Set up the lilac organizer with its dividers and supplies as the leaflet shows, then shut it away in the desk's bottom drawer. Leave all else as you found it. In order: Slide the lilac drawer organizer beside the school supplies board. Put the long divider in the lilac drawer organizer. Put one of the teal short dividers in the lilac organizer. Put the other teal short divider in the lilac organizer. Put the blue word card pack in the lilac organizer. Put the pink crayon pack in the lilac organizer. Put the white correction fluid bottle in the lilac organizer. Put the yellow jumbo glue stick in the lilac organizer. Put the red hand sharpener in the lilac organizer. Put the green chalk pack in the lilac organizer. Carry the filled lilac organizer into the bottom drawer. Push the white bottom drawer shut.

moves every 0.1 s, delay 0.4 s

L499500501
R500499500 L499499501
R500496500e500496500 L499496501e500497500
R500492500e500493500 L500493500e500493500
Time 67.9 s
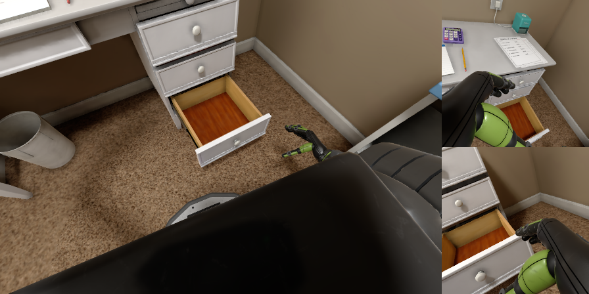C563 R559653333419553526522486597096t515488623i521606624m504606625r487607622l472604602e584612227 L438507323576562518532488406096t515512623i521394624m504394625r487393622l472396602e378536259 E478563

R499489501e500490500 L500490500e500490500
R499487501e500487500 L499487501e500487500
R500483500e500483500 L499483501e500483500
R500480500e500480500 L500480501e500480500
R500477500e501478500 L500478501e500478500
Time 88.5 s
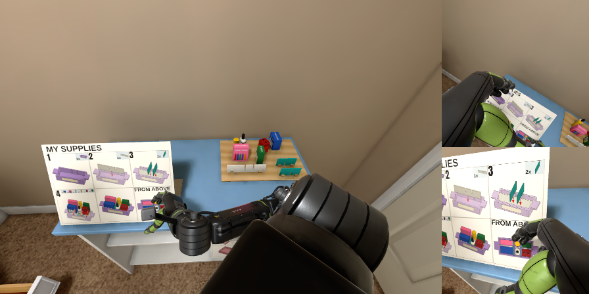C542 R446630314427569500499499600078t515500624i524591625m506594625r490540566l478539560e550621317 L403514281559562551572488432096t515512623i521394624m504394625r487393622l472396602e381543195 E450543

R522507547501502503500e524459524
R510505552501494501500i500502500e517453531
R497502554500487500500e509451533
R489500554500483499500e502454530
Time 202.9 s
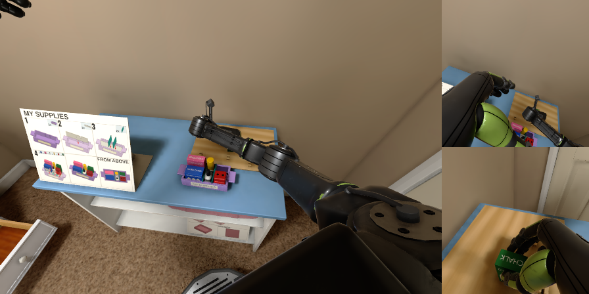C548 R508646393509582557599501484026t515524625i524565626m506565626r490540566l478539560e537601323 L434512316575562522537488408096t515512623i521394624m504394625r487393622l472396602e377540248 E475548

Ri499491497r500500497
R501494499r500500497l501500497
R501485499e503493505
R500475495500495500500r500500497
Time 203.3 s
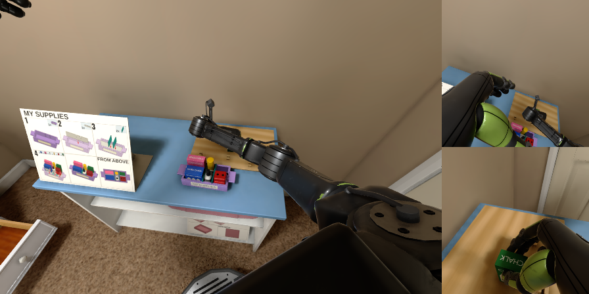C548 R508646393509582557599501484023t515526625i524564626m506564626r490540564l479539558e537601323 L434512316575562522537488408096t515512623i521394624m504394625r487393622l472396602e377540248 E475548

R498466489500486500500r500500497l500500498
R498462483500480500500e537495504
R498460480500476500500r500501497l500501498e541485507
R497464478500474500500e540482506
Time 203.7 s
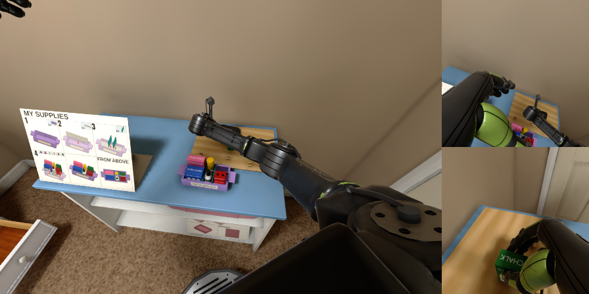C548 R508642393508582557599501485023t515526625i524564626m507564626r490540561l479539555e538600323 L434512316575562522537488408096t515512623i521394624m504394625r487393622l472396602e378540247 E475548

R496470478500474500500
R496478479499473500500r499501499l500501499
R496484480499474500500
R496491480500474500500
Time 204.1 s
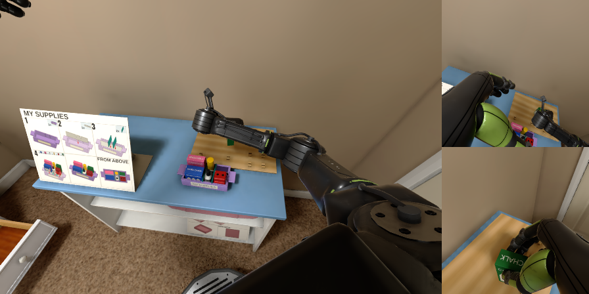C548 R506626386490581557599501516023t515526625i524564626m507564626r490541558l479540553e553596326 L434512316575562522537488408096t515512623i521394624m504394625r487393622l472396602e377540247 E475548

R496496479500474500500r500501499l500501499e533491491
R496498479500473500500e534487490
R495498479500473501500e533486489
R495498479500474501500e531486488
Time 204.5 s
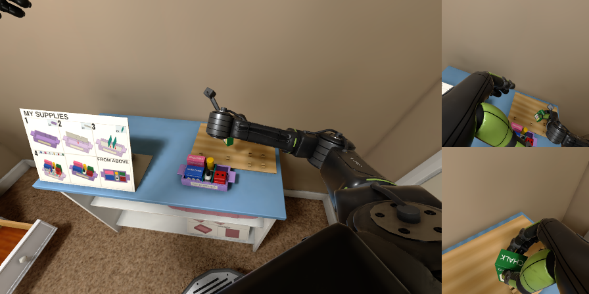C548 R503618378472582550587501549023t515526625i524564626m507564626r490542557l479541551e568591325 L434512316575562522537488408096t515512623i521394624m504394625r487393622l472396602e377540248 E475548

R495499479500474500500e529486488
R495499481500474500500e527484488
R495499482500476501500
R496501486500481501500
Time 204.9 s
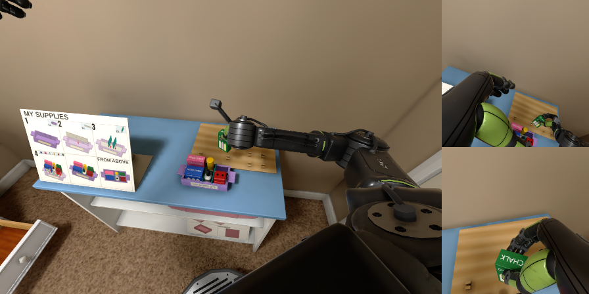C548 R500617367453582533557500582023t515526625i524564626m507564626r490542556l478542551e583586321 L434512316575562522537488408096t515512623i521394624m504394625r487393622l472396602e377540248 E475548

R498508491500488500500
R499510496500495500500
hold
R500500499
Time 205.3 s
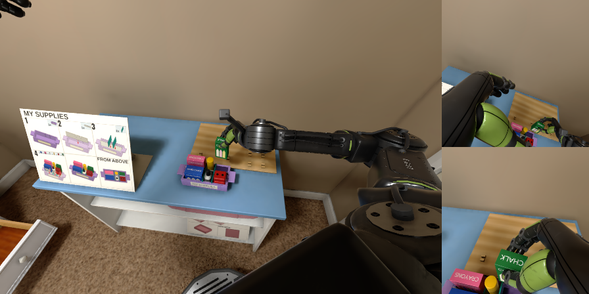C548 R497617358444582514524500597023t515526625i524564626m507564626r490542556l478542551e594580316 L434511316575563522537488408096t515512623i521394624m504394625r487393622l472396602e377540248 E475548

hold
hold
R502502499499499499500
R504507500
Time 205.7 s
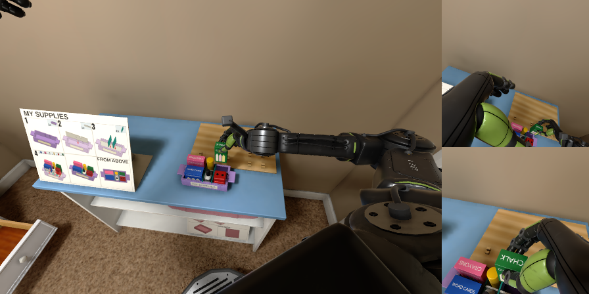C548 R497620357443582509517500599023t515526625i524564626m507564626r490542556l478542551e596579314 L434512316575563522537488408096t515512623i521394624m504394625r487393622l472396602e377540248 E475548

R503515500499500499500
R501521500t503520494r500501500
R500523499
R500523499
R500516499
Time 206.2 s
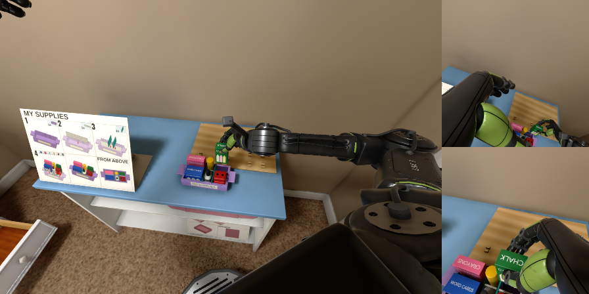C548 R498622357444582508516501599023t515526625i524564626m507564626r490542556l478542551e597579313 L434511316575563522537488408096t515512623i521394624m504394625r487393622l472396602e377540248 E475548

R500509499
R498505497
R497505496
R498506497
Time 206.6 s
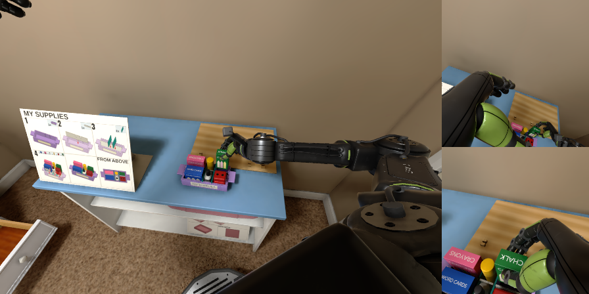C548 R498631357444583507516502599023t516526625i524564626m507564626r490543556l478542551e596583312 L434512316575563522537488408096t515512623i521394624m504394625r487393622l472396602e377540248 E475548

R499508498
R500513499
R501515500e497504500
R501514500e498503500
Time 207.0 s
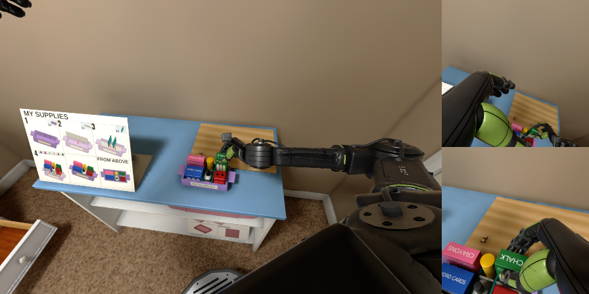C548 R497636356444583508516502599023t516526625i524564626m507564626r490543556l478542551e595585312 L434511316575563522537488408096t515512623i521394624m504394625r487393622l472396602e377540248 E475548

R501512499
R501508499
R501503499
R500500499
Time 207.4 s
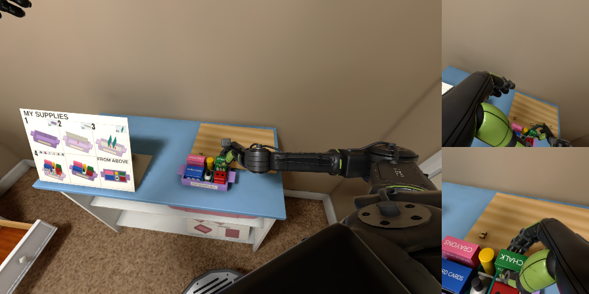C548 R497642356444583508516502599023t517526625i524564626m507564626r490543556l478542551e594588311 L434512316575563522537488408096t515512623i521394624m504394625r487393622l472396602e377540248 E475548

hold
Rt500519494i498490497
hold
Rt500515496i499493498m499492497
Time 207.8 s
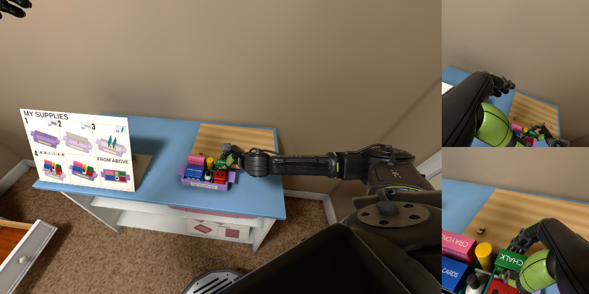C548 R497646356444583507516502599023t517526625i524564626m507564626r490543556l478542551e594589311 L434512316575563522537488408096t515512623i521394624m504394625r487393622l472396602e377540248 E475548

Rt501505499i500498499m500497499
R500496499t501499500i500501500m500501500
R500491499t501497500i500503500m500503500
R500485499t500496500i500505500m500505500
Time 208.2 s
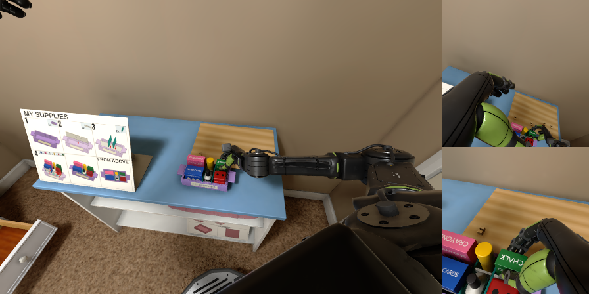C548 R497646356444583508516502599023t516526624i523564626m507564626r490543556l478542551e594589311 L434512316575563522537488408096t515512623i521394624m504394625r487393622l472396602e377540248 E475548

R500479499t499493500i500509500m500510500r500498503l500498504
R501474498500500499500t499496500i500506500m500507500r500497504l500499503
R505468495500500496500t499499500m500504499r500499505l501498506
R509465490499500492500m500500499r500499503l500499503
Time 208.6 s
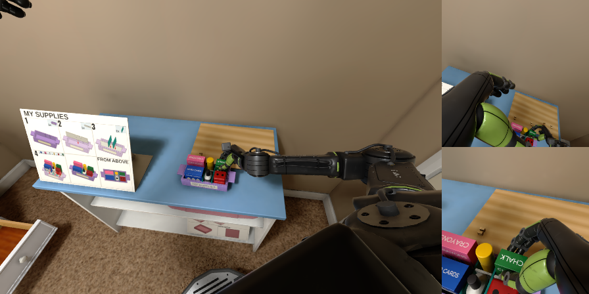C548 R497645356444583508516502599026t516524625i524565626m506565626r490543556l478542551e594589311 L434512316575563522537488408096t515512623i521394624m504394625r487393622l472396602e377540248 E475548

R514473484499499488500l500500503
R518484482498499486500r500500502l500500502e503486504
R516493485498500488500r500500502e501489504
R512498489499500491500r500500502l501500502e499496502
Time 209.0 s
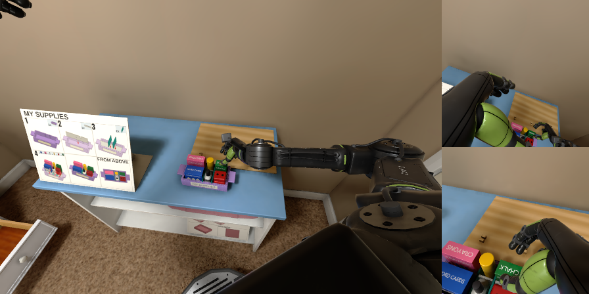C548 R499634356446584508516501599040t516519625i524573626m506574626r490541560l478540554e596584312 L434512316575563522537488408096t515512623i521394624m504394625r487393622l472396602e377540248 E475548

Rr500500502
R502500497500500498500r500500502
Rr500500502l500499501
hold
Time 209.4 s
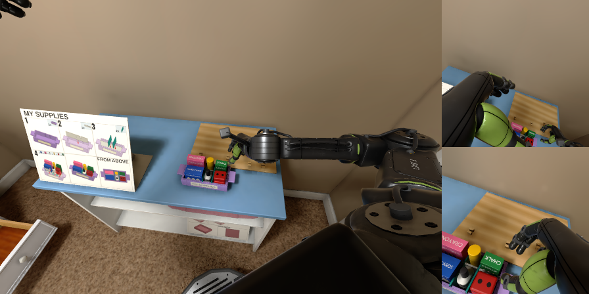C548 R505626350460592506516500599039t515520625i524573626m506574625r490540562l478540558e597578314 L434512316575562522537488408096t515512623i521394624m504394625r487393622l472396602e377540248 E475548

hold
hold
R499499499
hold
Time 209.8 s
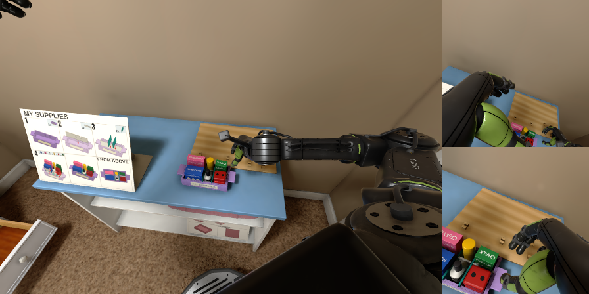C548 R508627348466594506516499599039t515520625i524573626m506574625r490540566l479539560e597578313 L434512316575563522537488408096t515512623i521394624m504394625r487393622l472396602e377540248 E475548

R499499500
hold
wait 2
Lm500501500
Li498500500m500515500r500508501l500501501
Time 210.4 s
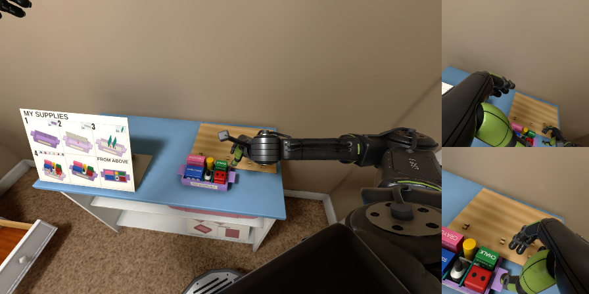C548 R507627348466594506516499599039t515520625i524573626m506574625r490540566l478539560e597578314 L434512316575563522537488408096t515512623i521394624m504394625r487393622l472396602e377540248 E475548

Li496500500m500547485r500538496l502520507
Li495500500m501555465r502563471l505552498
Lm502541453r502553450l507562471
Li498500500m502517465r502526452l505541452
Lm501505483r501505473l502514462
Ll500500483
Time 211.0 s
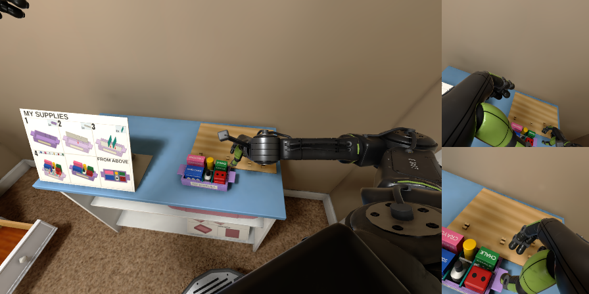C548 R507627348466594506516499599039t515520625i524573626m506574625r490540566l478539560e597578314 L434512316575563522537488408093t515512623i519394624m504415624r487407623l472401605e377540248 E475548

hold
Rt500499500i500502500m500499500 Lm500500499r500499499l500499498
Rt499493501i498510502m499491496 Ll501499499
Rt499481501i495521501m499478480 Ll501499499
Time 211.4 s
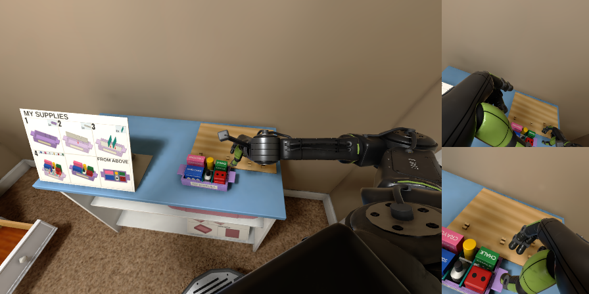C548 R507627348466594506516499599039t515520625i524573626m506574625r490540566l478539560e597578314 L434512316575563522537488408072t515512623i516395624m506456576r490460569l478462565e377540248 E475548

Rt500473499i495527498m499472461
Rt500475497i494521496m500481457
Rm501493474
Ri497504499m501499489
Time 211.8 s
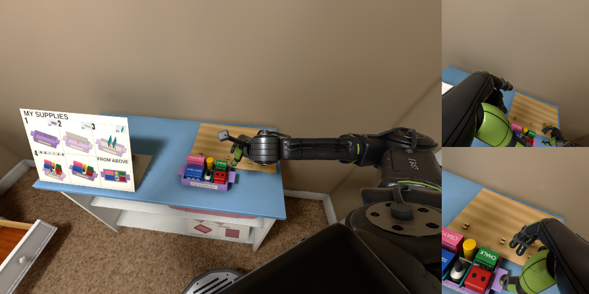C548 R507627348466594506516499599043t515516625i523580627m506568622r490540566l478539560e597578314 L434511316575563522537488408072t515512623i515394624m506456574r490460566l479461560e377540248 E475548

Rm501500496
Rm500500497
hold
R500500499t501517502i500489502 L501503500500501501500t500489501i500511501
